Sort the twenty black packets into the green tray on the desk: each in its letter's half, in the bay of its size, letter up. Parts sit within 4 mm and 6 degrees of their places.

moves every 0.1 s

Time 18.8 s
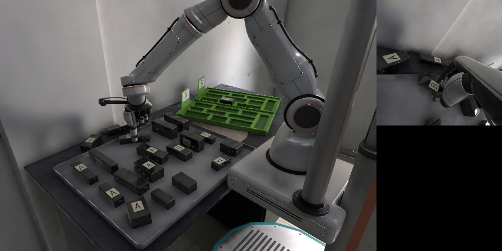C527 R440633483499600500478499597014t522540676i522589678m509561601r486557590l470556581e531504434

R501495500t504538487i507465486m500500495r500500496l501501496
R501491501r500501496
R501484501m500500496r500501496l500501497
R501477501500501500500t503535488i506466487m500500496r500501496l500501497
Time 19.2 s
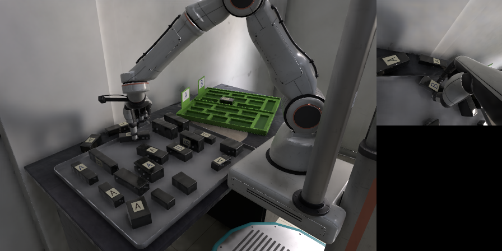C527 R440630483499600500478499597014t521541676i522589678m509562596r486557585l470557577e533503433

R501470500500503500500t503532489i505468488m500500496r500501496l500501497
R503466501500504500500t503530490i505470489m500500496r499501496l500501497
R509466507500504500500t503529491i505472490m500501496r499501497
R518470514500505499500t503527491i505473490r499502498l500501498
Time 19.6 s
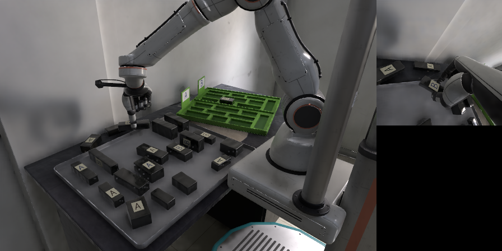C527 R441616485498600501483499599014t521541676i522589678m510562591r486558581l469559573e539499432

R529475523500506499500t503526492i505474491m500502498
R537479531499506500500i504475491r500502499
R545483537499506500500i503474491r500502499
R550484541500506500500t502527492i503473491
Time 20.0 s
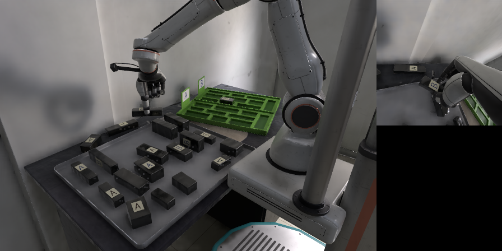C527 R456607497498600500492500600015t522541676i522589678m510564589r486561579l469559572e551494433

R552485542501506500500
R551485542501506499500
R551485543500506499500t503525492i505474491
R550485542500506499500t503524493i504475492
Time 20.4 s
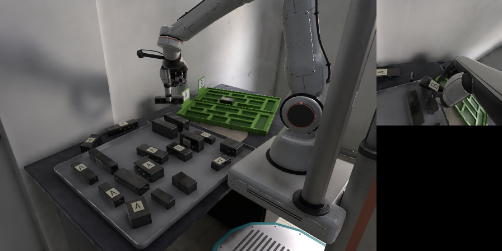C527 R478601516498600500500500600015t521541676i522590678m510564589r486561579l469559572e563491434

R551485542501506499500
R549486541501506499500
R548490545501506499500t502523493i504476492
R545494548501506499500t502522493i504477492
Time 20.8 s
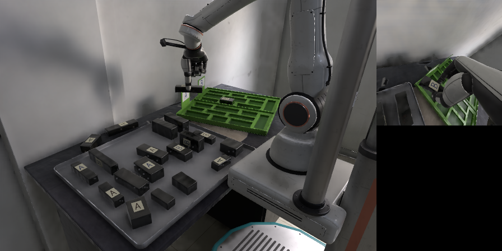C527 R499596534498600499509501600015t522541676i521590678m510564589r486561579l469559572e569490434

R539500550501506499500t502522494
R533505553502506499500
R530511557502506499500t503526492i504474491
R527515560502506500500t503527491i504473490
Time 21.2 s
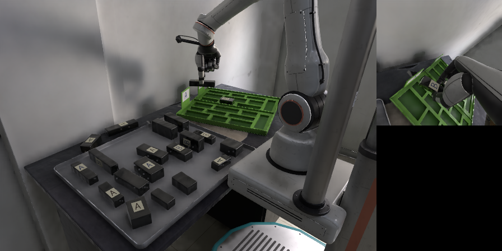C527 R514598557499600499517501599015t522540676i522589678m510564589r486561579l469559572e566492445

R525516560502506500500t503528491
R526516560502506499500
R526515561502506499500
R525515559502506500500
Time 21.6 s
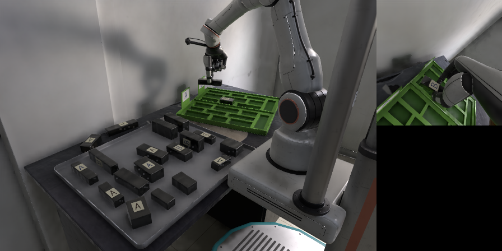C527 R526605584499600499525501597015t522541676i522589678m510564589r486561579l469559572e562501464

R525515559502506500500
R525516558502506500500
R523518554503506500500
R519520546503506500500
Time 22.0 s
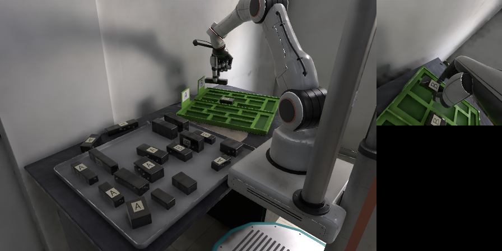C527 R537612608499600499534502594015t522541676i522589678m510564589r486561579l469559572e562515483

R514524536503506500500
R509527524502505500500
R503526512502504499500
R500523504502503499500
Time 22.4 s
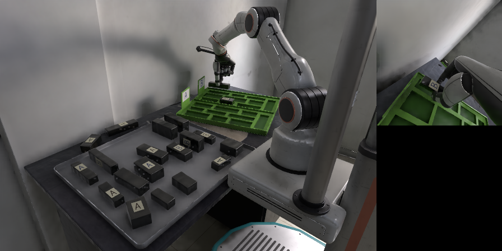C527 R542623620499600499541502591015t522541676i522589678m510564589r486561579l469559572e561528493

R498516500
R499509499
R499504499
R499501499501500500500
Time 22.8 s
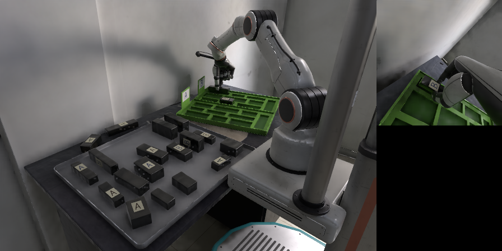C527 R541628620499600500542500591015t522541676i522589678m510564589r486561579l469559572e560529494

hold
hold
R500499499
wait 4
R499498498
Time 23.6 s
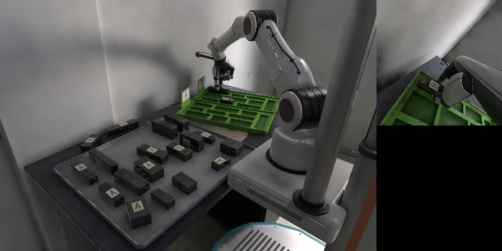C527 R541629620499600501542500591015t522541676i522589678m510564589r486561579l469559572e560529494

hold
hold
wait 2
R501500499
R501501499
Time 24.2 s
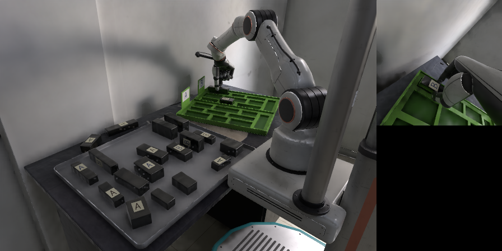C527 R541629620499600501542500591015t522541676i522589678m510564589r486561579l469559572e560529494

R501503499500501500500
R500504499
R500505499
R500504499
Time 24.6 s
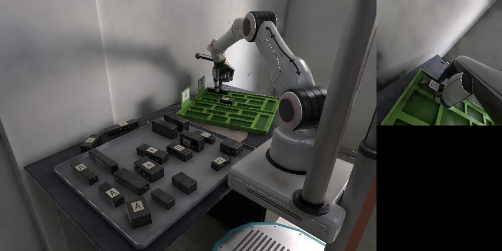C527 R541631620499600501543500590015t522541676i522589678m510564589r486561579l469559572e560530495

R500502499
hold
hold
R500498498t502524493i504476492
R500498497t501510497i502490497
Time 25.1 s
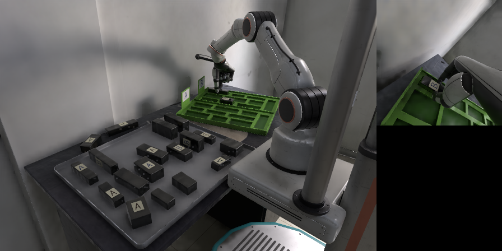C527 R541632620499600501543500590015t522540676i522589678m510564589r486561579l469559572e560531495

R499499497t500499500i500501500
R500499498t500499500
R500496498500499500500t500498500i499501500
R500491498500498500500t500498500i500501500
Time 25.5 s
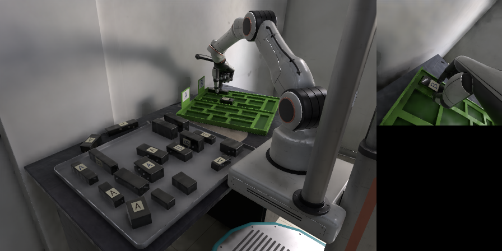C527 R541631619499600501542500591019t521538676i521592678m510564589r486561579l469559572e560530494

R500485497500496500500t500496500i500503500
R498480494500493500500i500503500
R494477485500488500500t500499500i500504500m500497504r500498505l501498505
R489478474500484500500t500501500m500499505l500498505
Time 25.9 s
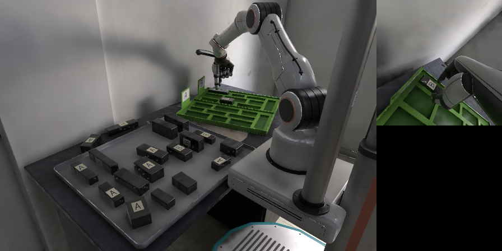C527 R539623615500600501529499596023t521535676i521596678m510562591r486560582l469558574e562523490

R482483461500481501500m499499512r500497510l501497508
R477488451500480501500m500497507r500499506l500499505
R473492442499479500500m499500509r500500505l500500504
R473494440499479500500m500500503r500500503l501500502
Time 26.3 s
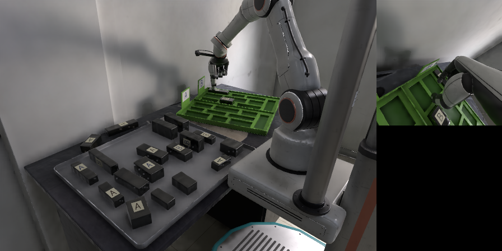C527 R529619594500600502499498600022t521536676i522597678m509561602r486558590l469556581e564508475

R471495437498479501500m500500503r500499504l501500502
R471495437498479501500m500501503r500500503l501500502
R472495439498480501500r500499502l500500502
R471495438498479501500
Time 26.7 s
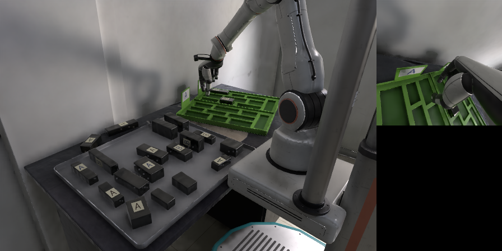C527 R516616568500600502468498595022t521536676i522597678m509562605r486557593l469556584e566498459

R471495439498479501500l501499501
R471495438498479501500l501499501
R471495438498479501500
R470495438497479501500
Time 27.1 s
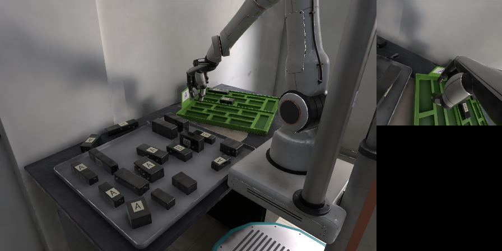C527 R504615542500600502441498580022t521536676i522597678m509562605r486557594l470555585e569492444

R470495439497480501500
R470495437498479501500
R471495439498479501500
R470496438497479501500
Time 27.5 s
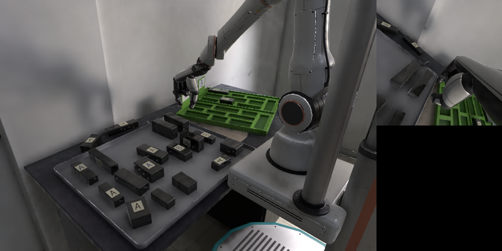C527 R492613515500600502419499558022t521536676i522597678m509562605r486557594l470555585e573489433

R471498439497479501500
R472500439498479501500
R471502438498478501500
R471503438498479501500
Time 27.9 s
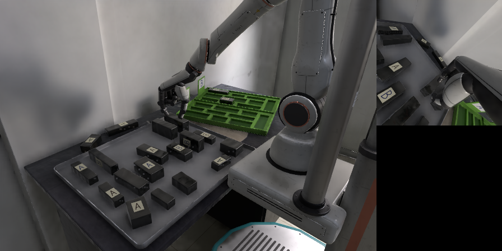C527 R479614489500600502405500531022t521536676i522597678m509562605r486557594l470555585e575489428

R471503439497480501500
R470502438498479501500
R471502438498478501500
R471503438498478501500
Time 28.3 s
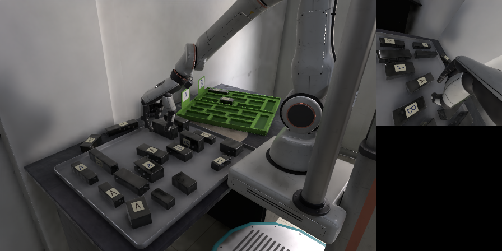C527 R467615463501600502400501500022t521536676i522597678m509562605r486557594l470555585e573489427

R471503440498479501500
R471503438497479501500
R472502439497480501500
R472502439498480501500
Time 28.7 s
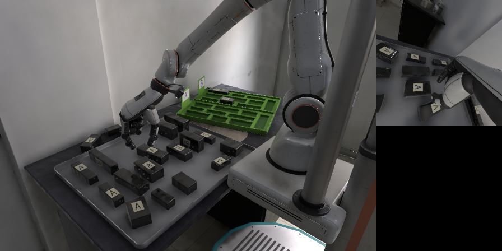C527 R454617437501600502405501469022t521536676i522597678m509562605r486557594l470555585e564490428

R471502439498479501500
R472503440498479501500
R473504441498479501500
R476505446497481501500
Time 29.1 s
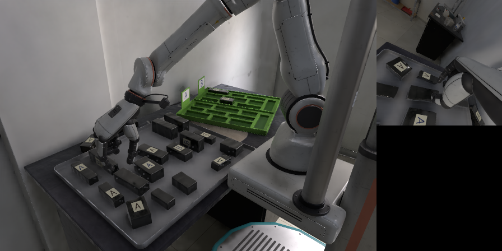C527 R442619411500600503419502442022t521536676i522597678m509562605r486557594l470555585e551494426

R481507459497484501500
R486508470498487501500
R493507483498492501500
R497505491498496501500
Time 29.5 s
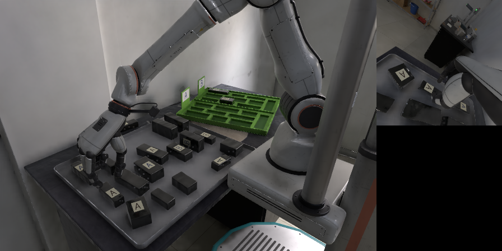C527 R437622400500600501430501429022t521536676i522597678m509562605r486557594l470555585e541498424

hold
hold
hold
hold
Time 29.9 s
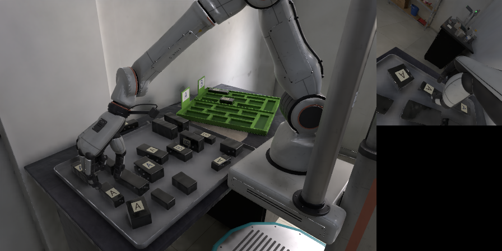C527 R437623400500600500430500428022t521536676i522597678m509562605r486557594l470555585e540498424

hold
R501500501
hold
R502499501
hold
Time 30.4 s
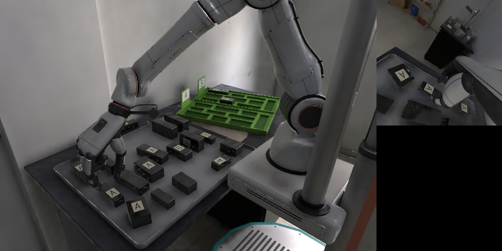C527 R437623400500600500430500429022t521536676i522597678m509562605r486557594l470555585e540498424

hold
R501502500t500497500i500502499
R502505500t500496500i500503499
R502507500i500503500
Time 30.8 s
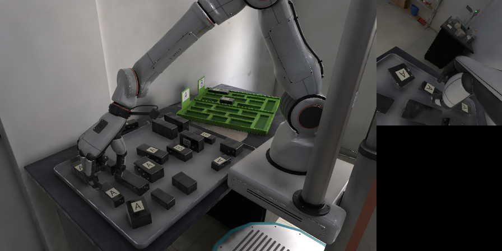C527 R437624400500600500430500428025t521534676i522599678m509562605r486557594l470555585e540498424

R501509500
R501515500
R501520500
R501517500
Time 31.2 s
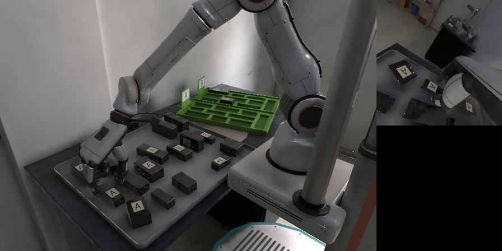C527 R437631400500600500430500428028t521532676i522601678m509562605r486557594l470555585e536500424

R501511500500500501500
hold
hold
R501499500
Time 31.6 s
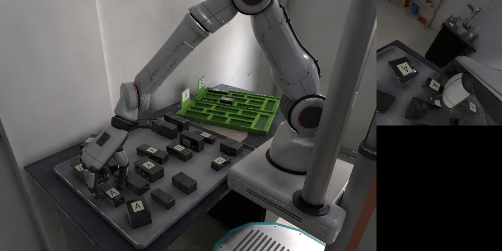C527 R437634400499600500430500428028t521532676i522601678m509562605r486557594l470555585e535501424

hold
Rt500503500i499497500
Rt500508500i499491500
Rt500512500i500488500
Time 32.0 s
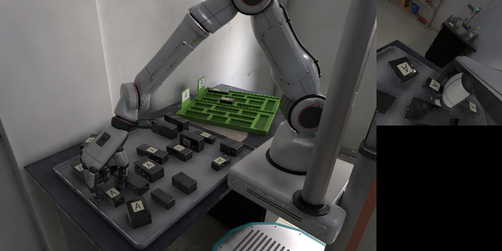C527 R437634400499600500430500428024t521535676i521598678m509562605r486557594l470555585e534501424

Rt500509499i501491498m500500499r500500499l500500499
Rt500498500i500498499m499500500r500501500l500501500
Rt501511497i502485496m500500498r500501498l500501498
Rt502526492i504472491m500500495r500500496l501500496
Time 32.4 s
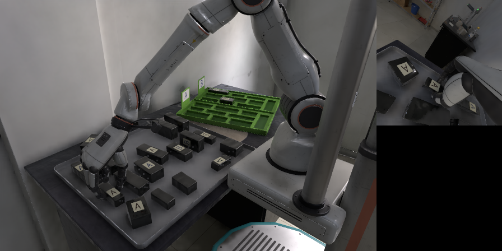C527 R437634400499600500430500428017t521539676i522592678m509562605r486557593l470556584e535501424

Rt504538486i506464486r500500496l501501496
R501498501i506466486m500500495r500500496l501501496
R501494501i506466486m500500496r500500496l501501497
R501489500500501500500m500500496r500500496l500501497
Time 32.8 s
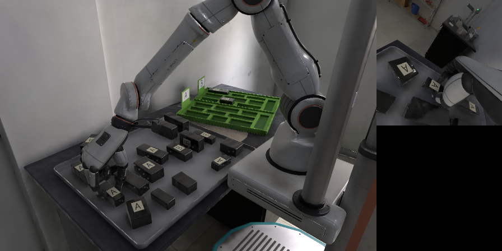C527 R437633400499600500430500428014t521541676i522589677m509562598r486557588l470557579e535501424

R501480500500506500500m500500496r500501496l500501497
R502473502500511500500t504536487m500500496r499501496l500501497
R506469509500517500500m500500496r499501496l500501497
R512472518500522500500t504535488i506466487m500500496r499501496l500501497
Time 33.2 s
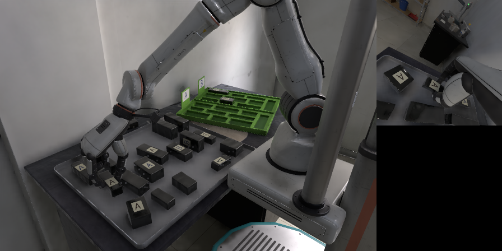C527 R438623402499600500420499441014t521541676i522589677m509563593r486558583l469558575e544496423

R521477532501525500500
R529483545501526500500t504534488i506467487m500501497r500502498l500501498
R533487552501526499500
R536489556501526499500t504532489i506468488r500502499
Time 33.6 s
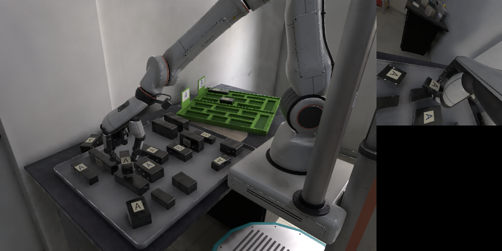C527 R449615419499600499403499475014t521541676i522590678m509563589r486560580l469560572e563490424

R537490557501526499500i505469488
R536491556501525499500
R536491558502526498500t503531489
R536491558502526498500
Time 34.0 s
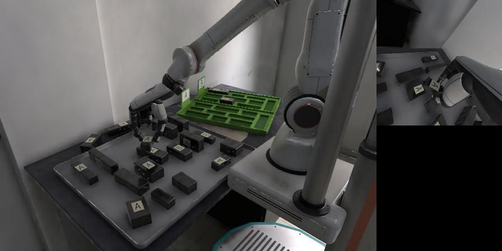C527 R464610443498600498401498515014t521541676i522590678m509564589r486560580l469560572e581488422

R536490559502526498500
R537490560502526498500
R537492559502525497500
R537495559502526497500
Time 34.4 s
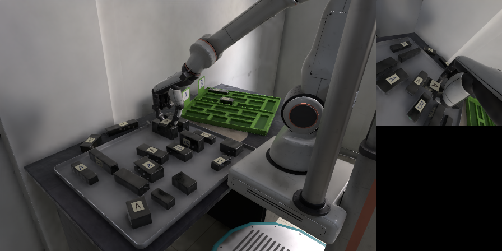C527 R479606467498600498414499551014t521541676i522590678m509564589r486560580l469560572e591489417

R537501558502526498500
R538506559503527498500
R538509559503527497500
R536510557502526497500
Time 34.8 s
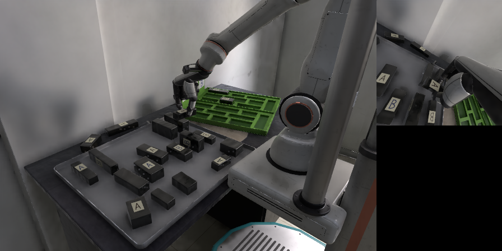C527 R494608491498600499441500580014t521541676i522590678m509564589r486560580l469560572e589489416

R537510557502526498500
R538511558502527498500
R537511558503527498500
R536511557503526498500t504532489
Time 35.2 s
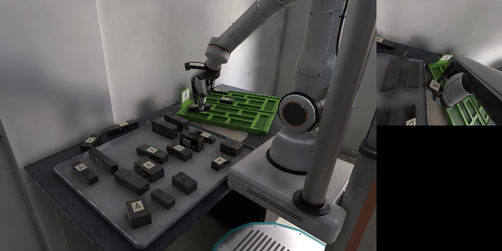C527 R509613516498600498476501597014t521541676i522590678m509564589r486560580l469560572e579488424

R537510557502526498500
R536511555502527498500
R534513552502528497500
R529516545502526497500
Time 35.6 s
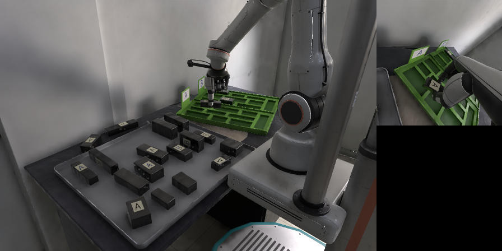C527 R522618537498600499510501600014t522541676i522590678m509564589r486560580l469560572e570490439

R522520533502523498500
R513522519502518498500
R506518508502511498500
R501512502502505499500
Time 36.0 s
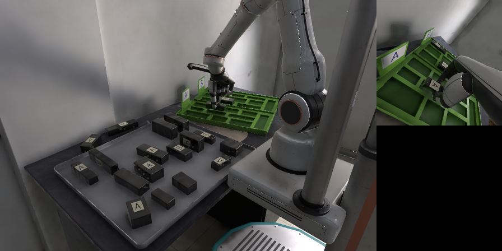C527 R530627549499600500540501592014t522541676i522590678m509564589r486560580l469560572e563495451

R500506499501502499500
R501502499
hold
hold
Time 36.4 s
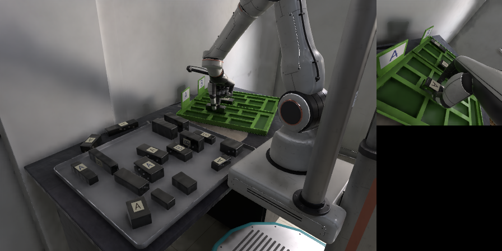C527 R530629549500600501542500591014t522541676i522590678m509564589r486560580l469560572e562496452

hold
hold
hold
R500500499
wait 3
R501500500
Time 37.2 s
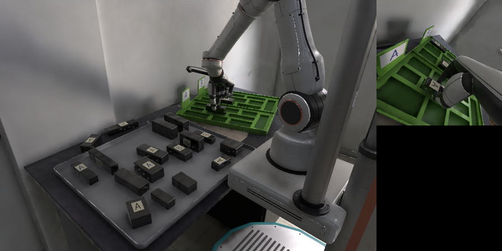C527 R530629549500600501542500591014t522541676i522590678m509564589r486560579l469560572e562496452

R501503500
R501505499
R501505499501501501500
R500504500
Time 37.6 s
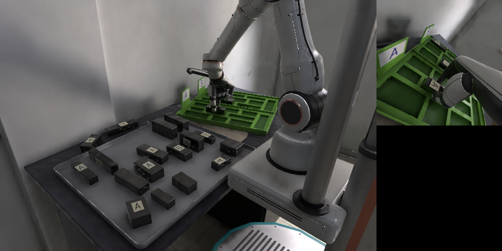C527 R530631549499600501542499591014t522541676i522590678m509564589r486560580l469560572e562496453

R500505500
R500504500
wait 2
R501499499
hold
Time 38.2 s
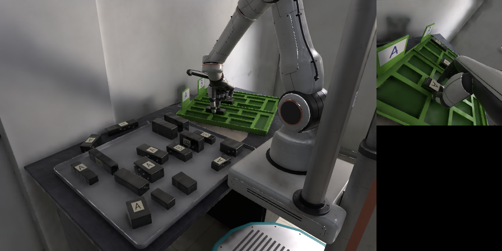C527 R530633549499600501542499591014t522541676i522590678m509564589r486560580l469560572e561497454

Rt502519494i503481494
Rt500503499i500497499
Rt500499500i500501500
Rt500499500i500501500
Rt500498500i500501500
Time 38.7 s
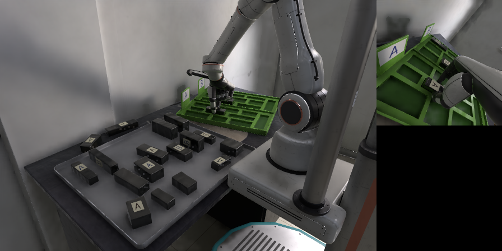C527 R530633549499600501542499591018t521539676i521592678m509564589r486560580l469560572e561497454

Rt500498500i500502500
Rt500494500i500506500m500498504r500499502l501498503
Ri500506500m500499506r500499505l500498505
Rt500497501m500496508r500496507l501497508
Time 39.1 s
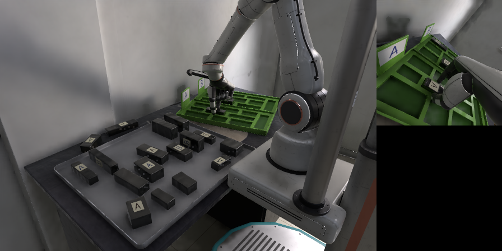C527 R530633549499600501542499591025t521534676i521597678m509562593r486559582l469558575e561497454

Rm499499510r500498508l500499505
R501498499m499500508r500500506l500500504
R501494499r500500506l500500502
R500488499m500501503r500500503l501500502
